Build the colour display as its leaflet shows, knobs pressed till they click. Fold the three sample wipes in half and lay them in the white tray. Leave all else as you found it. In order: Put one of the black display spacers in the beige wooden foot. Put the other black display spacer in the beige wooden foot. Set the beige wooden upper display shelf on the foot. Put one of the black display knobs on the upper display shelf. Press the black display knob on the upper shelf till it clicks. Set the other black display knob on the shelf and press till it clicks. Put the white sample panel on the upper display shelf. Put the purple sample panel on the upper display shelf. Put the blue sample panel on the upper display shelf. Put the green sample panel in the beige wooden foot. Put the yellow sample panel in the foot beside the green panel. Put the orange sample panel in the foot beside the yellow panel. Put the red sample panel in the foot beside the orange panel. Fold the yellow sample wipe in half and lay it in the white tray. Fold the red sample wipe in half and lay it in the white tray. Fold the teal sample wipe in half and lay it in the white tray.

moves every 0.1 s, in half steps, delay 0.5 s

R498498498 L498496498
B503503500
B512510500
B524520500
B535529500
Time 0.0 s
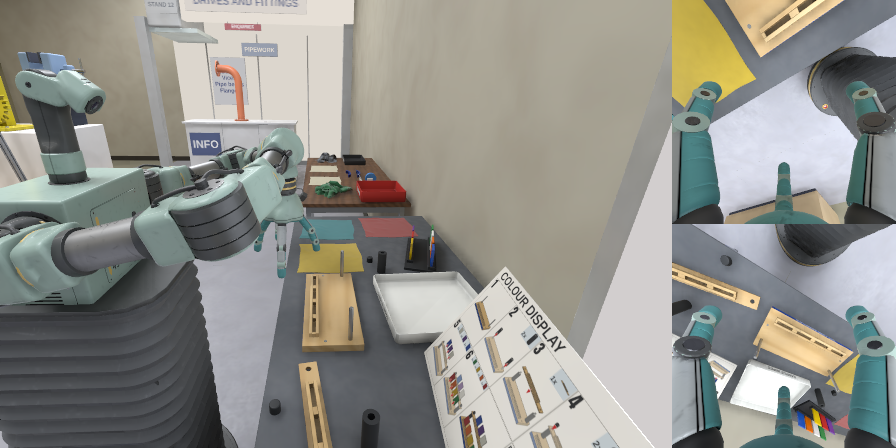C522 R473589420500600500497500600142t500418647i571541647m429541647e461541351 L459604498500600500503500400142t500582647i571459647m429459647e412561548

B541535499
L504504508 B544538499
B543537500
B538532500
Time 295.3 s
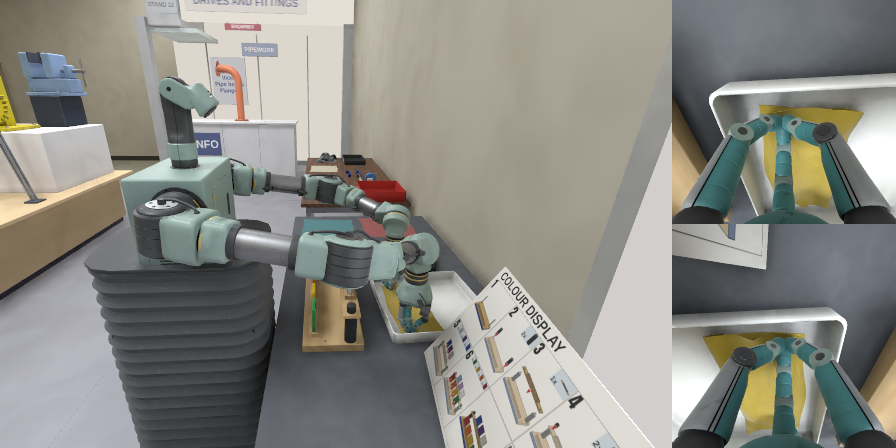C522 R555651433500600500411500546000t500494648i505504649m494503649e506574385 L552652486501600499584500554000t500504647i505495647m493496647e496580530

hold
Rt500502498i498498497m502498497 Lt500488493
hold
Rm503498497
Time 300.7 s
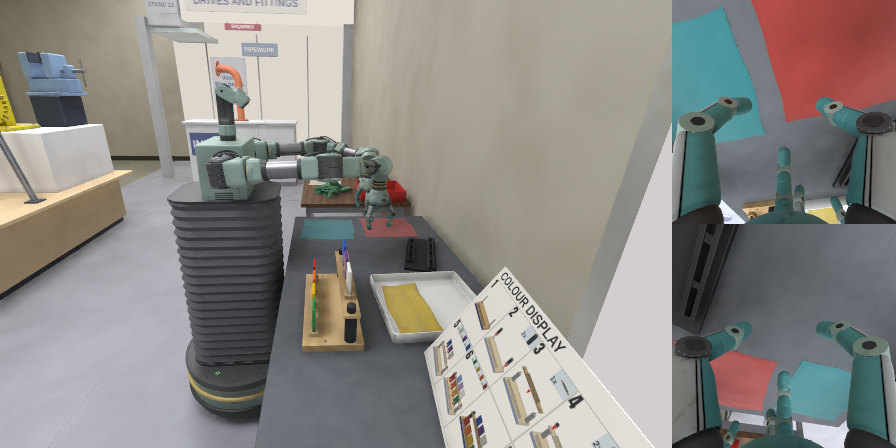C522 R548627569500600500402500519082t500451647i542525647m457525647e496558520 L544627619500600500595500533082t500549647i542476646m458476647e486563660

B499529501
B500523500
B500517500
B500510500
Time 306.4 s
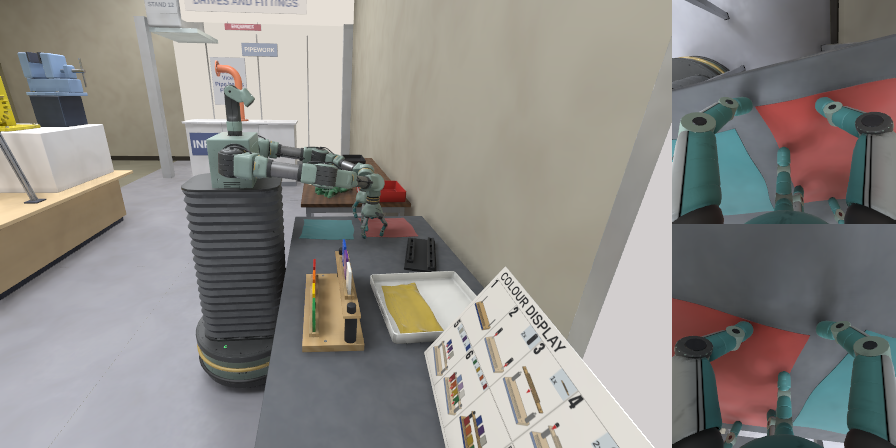C522 R548653602500600501402500521078t500454647i541524647m458524647e493576561 L544653652500600500594500533078t500546647i541477647m458476647e484580687

R491506517t500534484i464479477m543473479 L493506483t500466483i463521475m544528477
R493504512t500533483i465480475m541475475 L497504490t500468483i466520475m541525474
R495498514t500520491i480488487m523487487 L495500486t500483492i482510489m520512488
R495498512t500510498i489494497m511495497 L495500486t500490497i489506496m512507495
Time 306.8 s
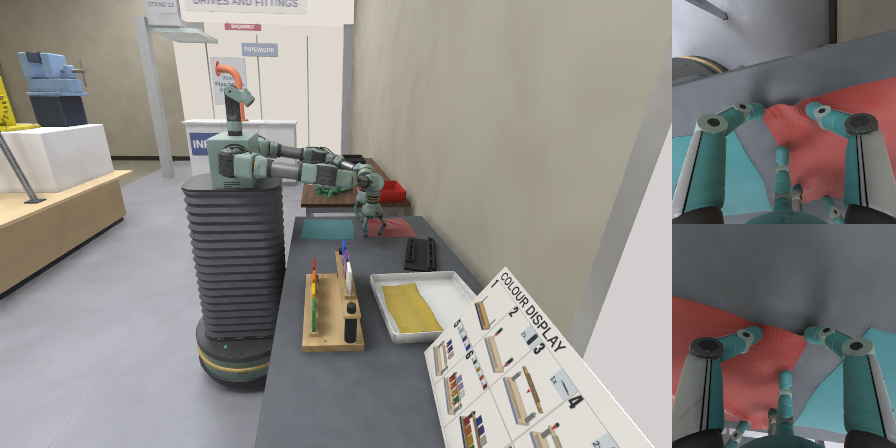C522 R548653604501600500402501522058t500465647i527516646m462524646e493576562 L545653651501600500594499533056t500534647i526485646m463476646e484580685

R495502512t500506500i493496500m506498500 L493500485t500493499i493504500m508504499
R495504510t500506499i495498501m504499501 L493504487t500493500i496501502m505502501
Rt500505501i498499503m501501503 Lt500494500i499500503m503500502
Rt500504501i499500503m500501503 L494506494t500487496i490505496m513506495
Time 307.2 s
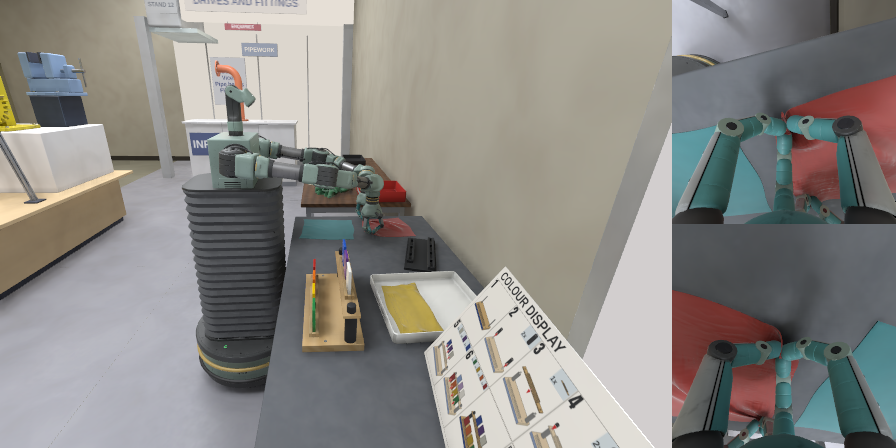C522 R548654606500600500402500521000t500490637i504502635m492504635e493576563 L545654649500600500594500533004t500512639i505497635m490495637e484580683

Rt500503501i500500503m500502502 Li491506496m512506495
Rt500501501i501499502m500502501 Lt500492498i495504499m508504497
Rt500500501i502499502m499502501 Lt500495499i498502500m505502498
Rt500498502i502499502m498502502 Lt500497499i500501500m502501499
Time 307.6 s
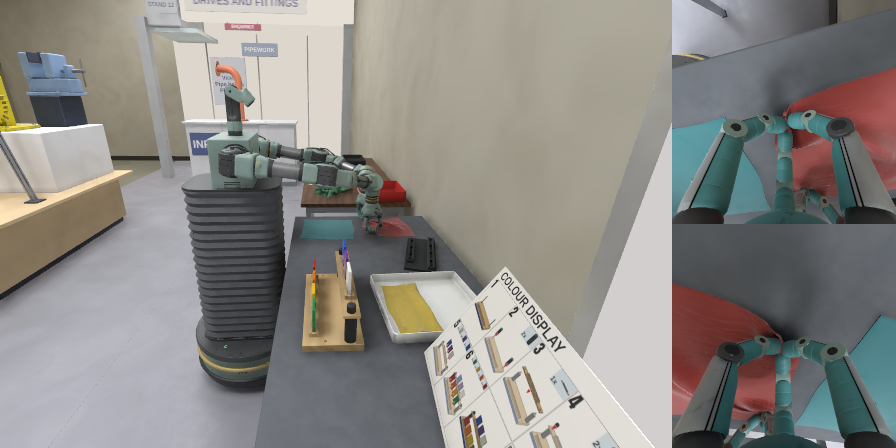C522 R548654607501600500402501522001t500490643i505503640m491504641e493577565 L545654647501600501594499533005t500513644i505497640m488494642e485580682

Ri503499502 Lt500499500i502501501m501501500
Rt500499501i501498501m499501501 Lt500498499i501501500m502501499
R494508506t500505498i494494496m507497497 L494508496t500492496i494505496m509506495
R494506506t500511494i486490490m514492491 L494506496t500486492i486509490m517510489
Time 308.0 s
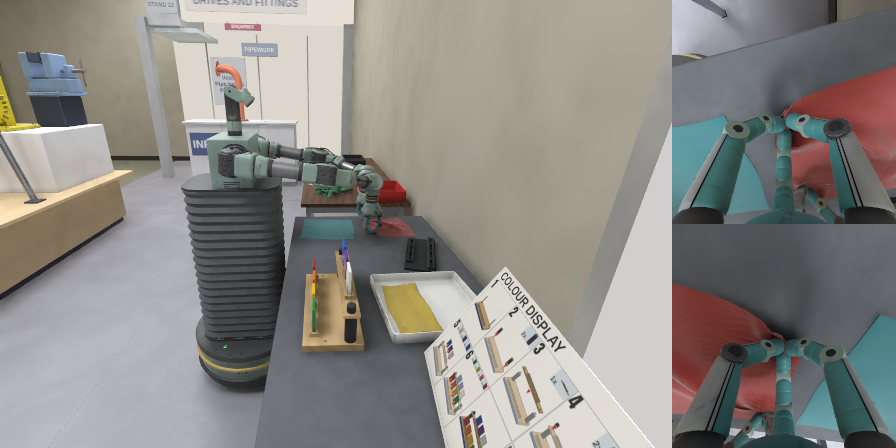C522 R548654607501600500402501522003t500492644i506506644m489506644e493576565 L545653647501600501594499533005t500511645i505496643m488493644e485580681

R494504506t500515491i482487486m518490487 L492504495t500484492i484510489m519511488
Rm517491488
R494502504
R494502504 L492504497i484511488
Lt500484491m519511487
L492502497
hold
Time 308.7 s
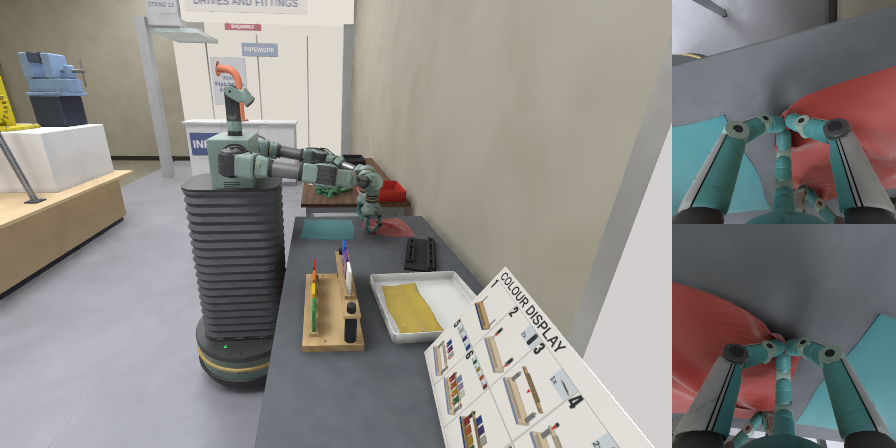C522 R548654608501600500402501522000t500493644i505505644m491504643e494576565 L545653647501600501594499533004t500510645i504496642m488493644e485580681

hold
L494504498
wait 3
R494490502 L494492498
R494476502 L494478498
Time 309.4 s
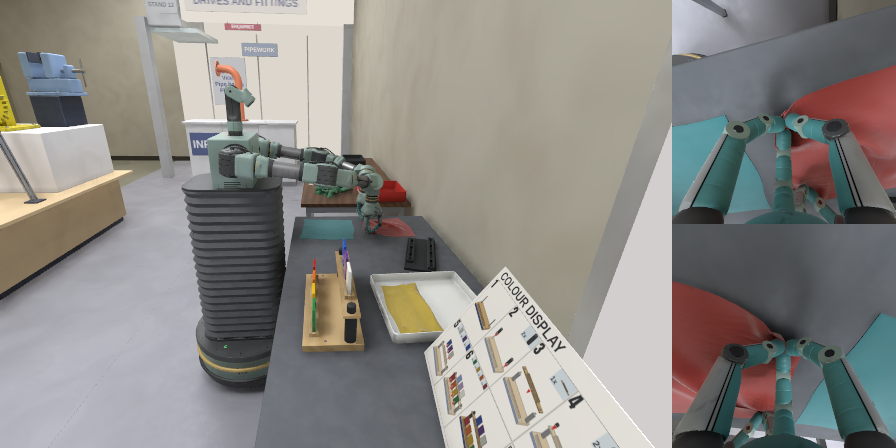C522 R548654608501600500402501522000t500493644i505505644m491504643e494576565 L545653647500600501594499533004t500510645i504496643m488493644e485580681

R496454500 L494456500
R498434498 L496436504498498500500
R496420498500500502500 L494422506
R494416500 L492418505
R492416499 L492418505
R490418501 L490418505
R490418501 L488418505
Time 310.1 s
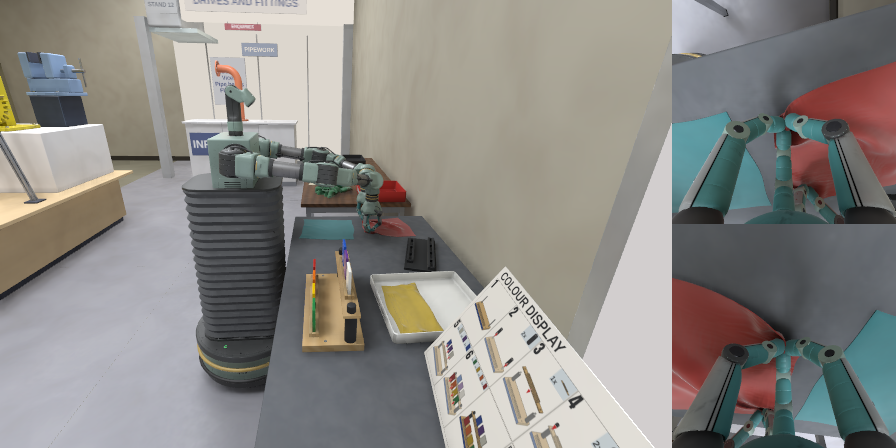C522 R548651608500600500402500521000t500493644i505505644m491504643e494574564 L545651647500600501594500533004t500510645i504496643m488493644e485578682

R488418503 L488418505
R488418505 L486418505
R486418505 L485418507
R488418505 L485418507
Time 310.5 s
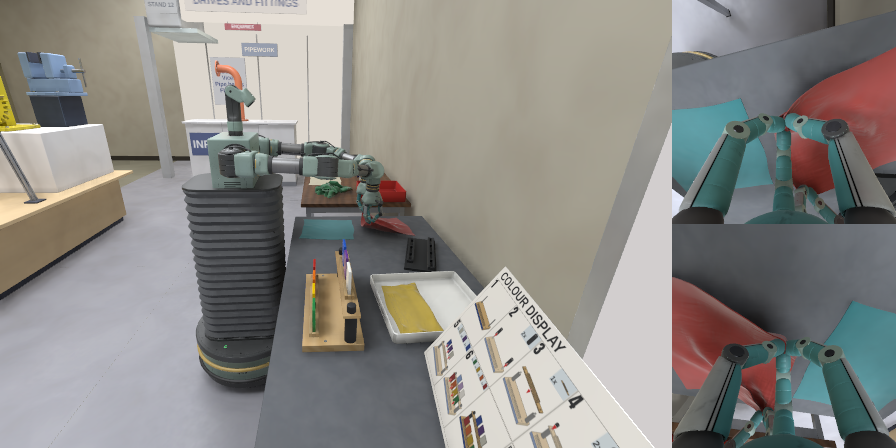C522 R547639608500600500402500521000t500493644i505505644m491504643e494566563 L545639647500600500594500534004t500510645i504496643m488493644e485571686

R488418503 L487418507
R488418503 L488418505
R488418503 L487418507
R488418503 L487418507
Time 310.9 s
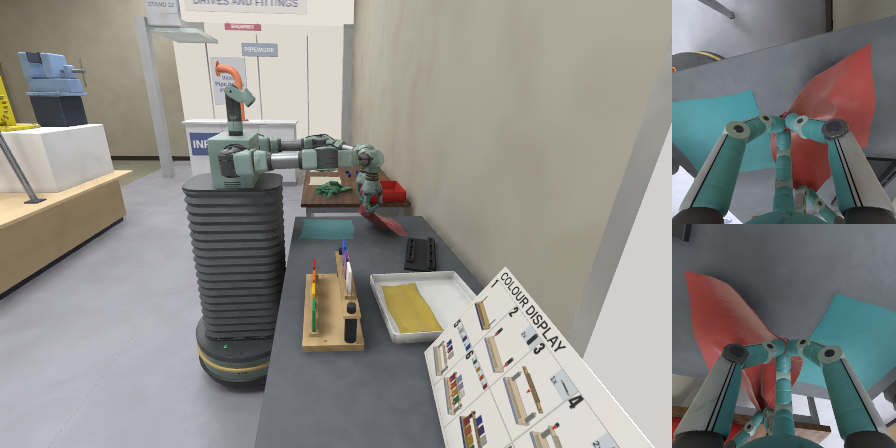C522 R546626608499600500402500521000t500493644i505505644m491504643e494558561 L543627648500600500594500534004t500510645i504496643m488493644e485563689

R488418505 L487418507
R488418505 L487418507
R490418505 L487418507
R490418505 L489418507
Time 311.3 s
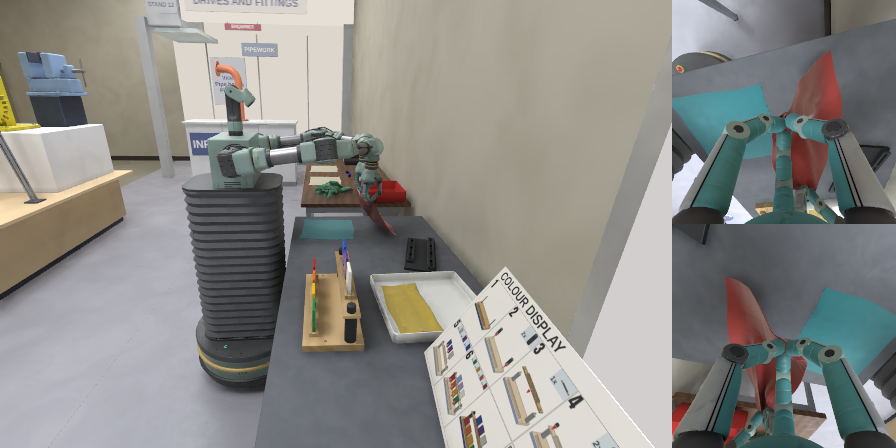C522 R545614609499600500402499522000t500493644i505505644m491504643e493550561 L542614649500600500594500534004t500510645i504496643m488493644e484554691

R488420505 L490420505
R488426505 L490426505
R490434505 L490434503
R492446503 L490446503
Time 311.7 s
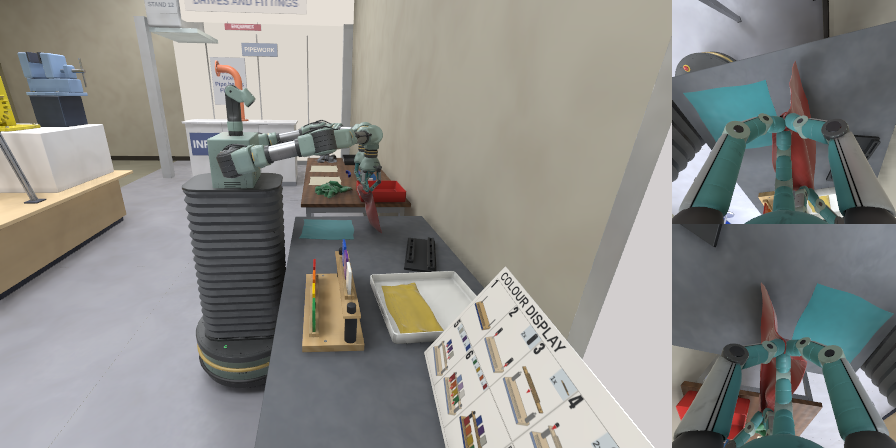C522 R543599610499600500402499521000t500493644i505505644m491504643e490540562 L540600650500600500594500534004t500510645i504496643m488493644e482544691

R492460503 L492460503
R494474502 L494474502
hold
hold
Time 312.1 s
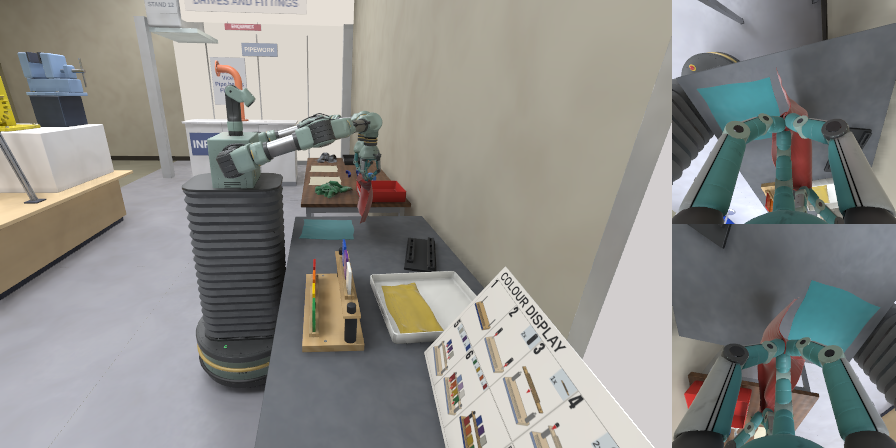C522 R542589610499600500402499522000t500493644i505505644m491504643e489535564 L539589651500600500594500534004t500510645i504496643m488493644e480538690

hold
hold
hold
hold
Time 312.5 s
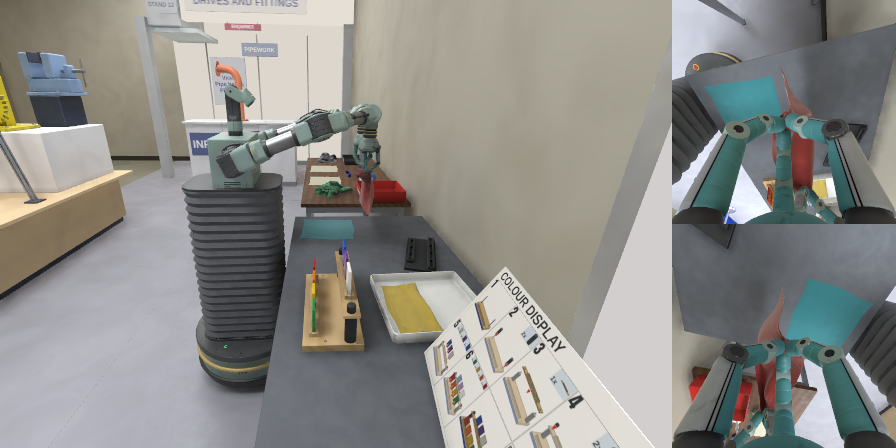C522 R542582611499600500402499521000t500493644i505505644m491504643e487531566 L539582651500600500594500534004t500510645i504496643m488493644e479534689

hold
B500498500
B500493500
B500486500
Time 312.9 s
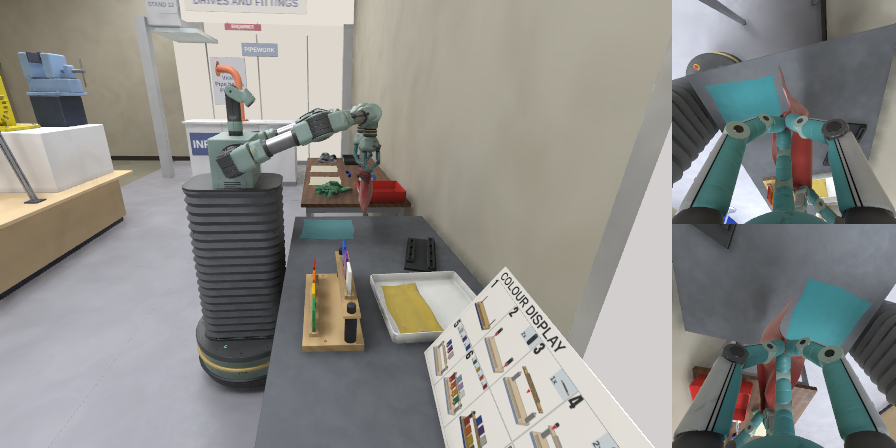C522 R542581611499600500402499522000t500493644i505505644m491504643e487530567 L539581651500600500594500534004t500510645i504496643m488493644e479533689

R497498492502500500500 B500479500
B501472500
B501466499
B501461499
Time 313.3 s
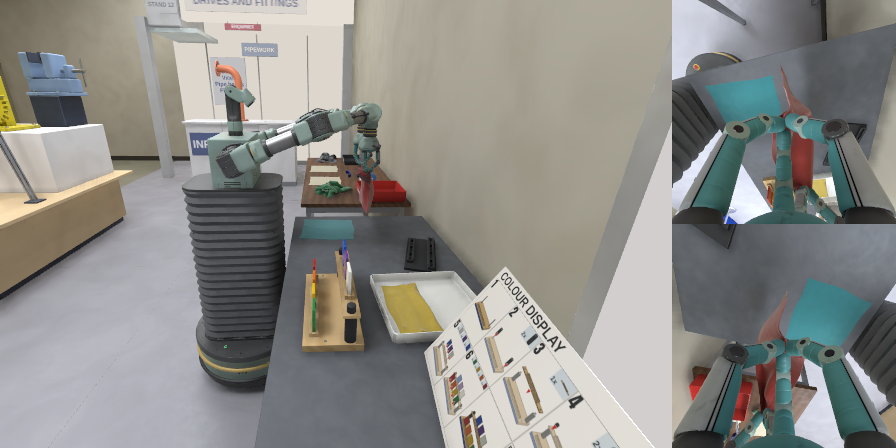C522 R542581611499600500402499522000t500493644i505505644m491504643e487530566 L539581651500600500594500534004t500510645i504496643m488493644e479533688

B500456500
B500452500
B501447499
B501443499
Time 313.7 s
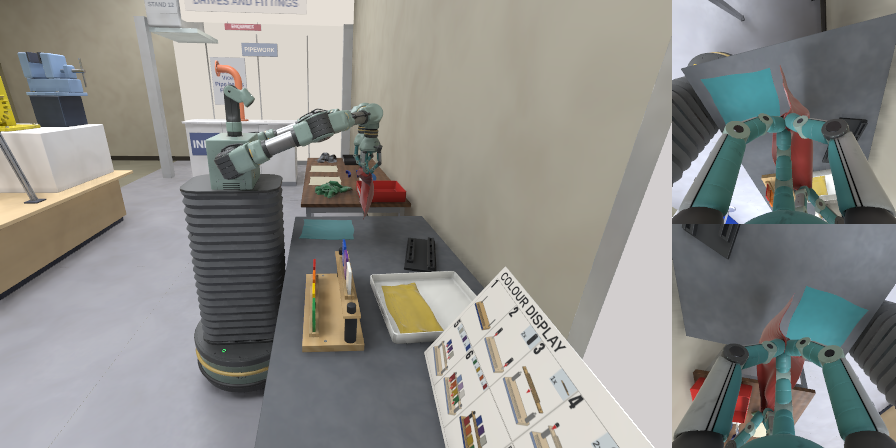C522 R543581601499600500402499522000t500493644i505505644m491504643e488531553 L539581641500600499594500534004t500510645i504496643m488493644e480533676

B501439499
B501436499
B501433499
B501431500
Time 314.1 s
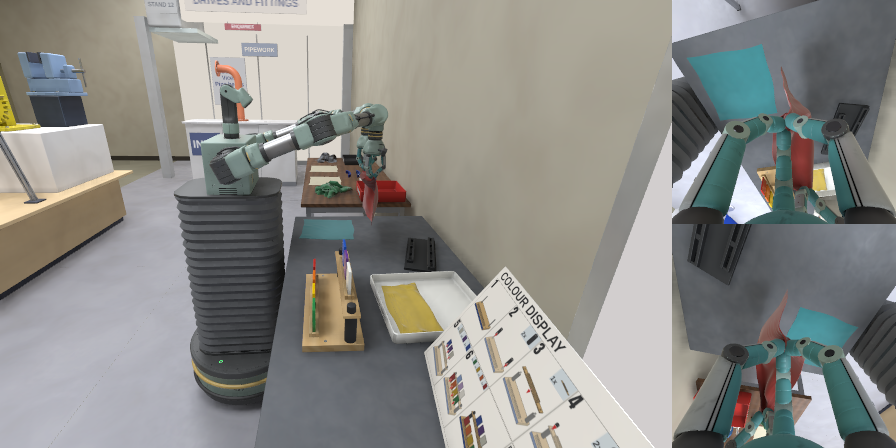C522 R544581584499600500402499522000t500493644i505505644m491504643e489531539 L541581625500600500594500534004t500510645i504496643m488493644e481533662

B501430500
B501429499
B501429499
B501429499
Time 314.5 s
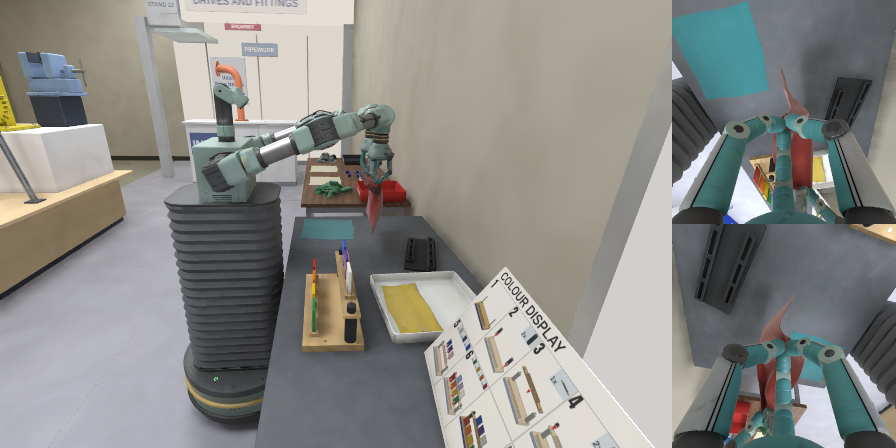C522 R547581554499600500402499522000t500493644i505505644m491504643e492531506 L544581594500600500594500533004t500510645i504496643m488493644e485533628

B501430499
B501431499
B501433499
B501436499
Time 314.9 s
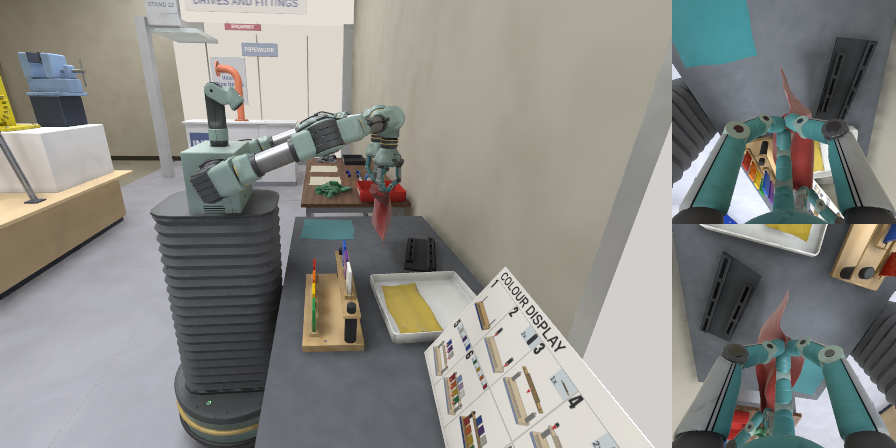C522 R549581527499600500402499522000t500493644i505505644m491504643e494531483 L546581568500600500594500533004t500510645i504496643m488493644e487533605

B501439500
B501442500
B501446499
B500451499
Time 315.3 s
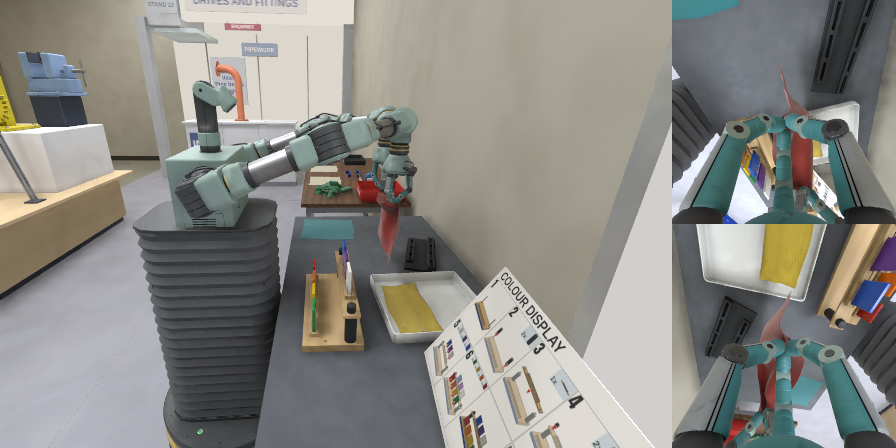C522 R552581496499600501403499522000t500493644i505505644m491504643e497531452 L549581537500600500594500533004t500510645i504496643m488493644e489533575

B500456500
B501461500
B501467500
B500473499
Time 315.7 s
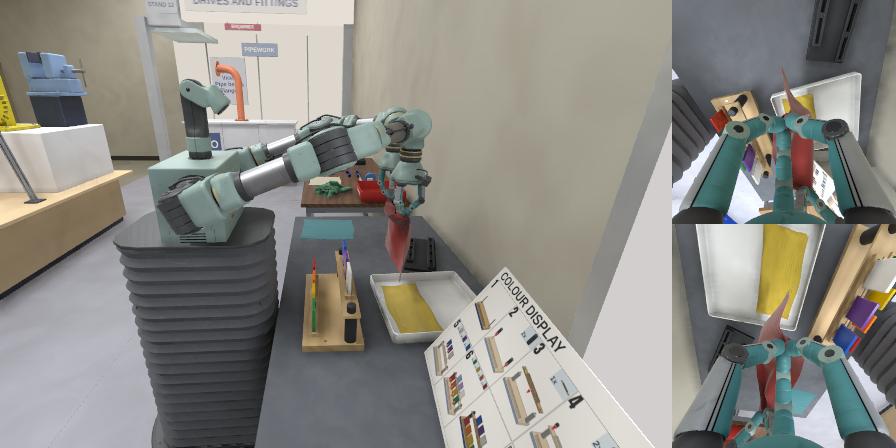C522 R554581470499600501403499522000t500493644i505505644m491504643e499531426 L551581510500600500594500533004t500510645i504496643m488493644e492533548

B500478500
B500484500
B500491500
hold
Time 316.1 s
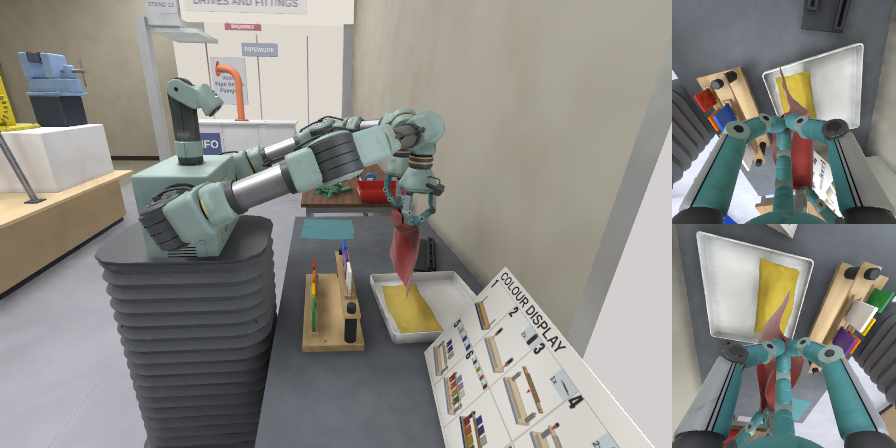C522 R555581450499600501403499523000t500493644i505505644m491504643e500531406 L552581490500600500594500533004t500510645i504496643m488493644e493533529

hold
hold
R496498500
hold
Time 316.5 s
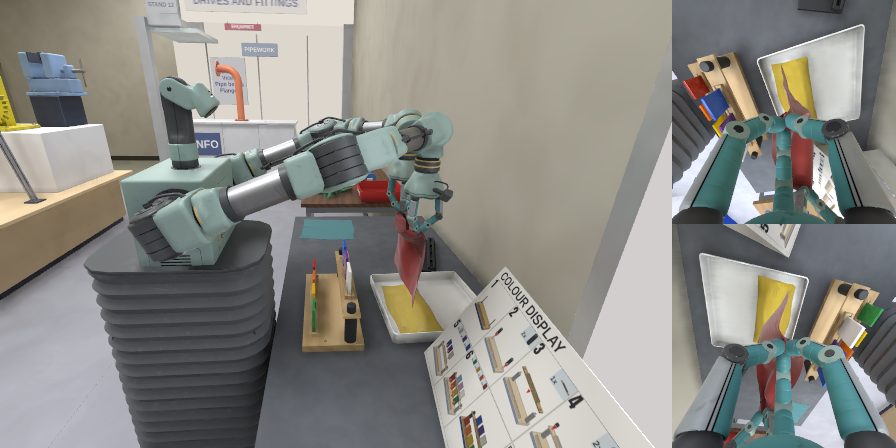C522 R556581440499600501403499523000t500493644i505505644m491504643e501531396 L553581480500600500594500533004t500510645i504496643m488493644e494533519

hold
R494504496500502498500 L494504500500500498500
R494512498 L490512503500498498500
R494524498500506496500 L488524507500498496500
